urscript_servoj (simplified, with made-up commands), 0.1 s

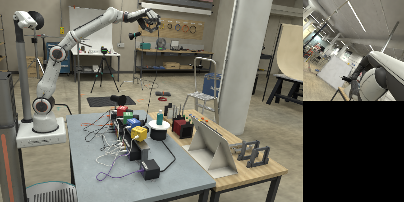R joints 13 12 47 -43 44 15, 743 -225 824, 67 -41 -63, 54 -32 78, 0, tips 20 58 156, 26 74 157, 10 63 94, -14 59 84, -31 58 76. Torso joints 509. Base. Camera 127 -1577 836, 39 87 -31, 92 -39 8
servoj([0.2214, 0.2023, 0.8183, -0.7452, 0.7624, 0.2603])
rq_move(255)
set_thumb([0.020, 0.058, 0.156])
set_index([0.026, 0.074, 0.157])
set_middle([0.010, 0.063, 0.094])
set_ring([-0.014, 0.059, 0.084])
set_little([-0.031, 0.058, 0.076])
set_torso([0.509])
set_base([0.000, 0.000, 0.0000])

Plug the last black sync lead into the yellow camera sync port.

set_thumb([0.026, 0.074, 0.147])
set_index([0.029, 0.060, 0.149])
set_little([-0.030, 0.058, 0.076])
set_base([0.000, 0.000, 0.0001])
